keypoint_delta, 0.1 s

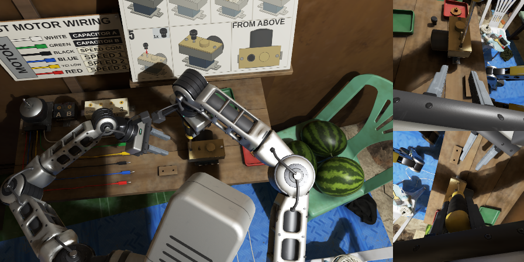R -16 845 392, -1 100 -2, -62 1 78, 29. L -97 972 393, 73 68 -5, -8 0 -100, 40. Base. Camera 1860, 0 91 41, 100 0 0

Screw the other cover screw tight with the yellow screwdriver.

R500506500488500504512500496 L500500500 B500500500
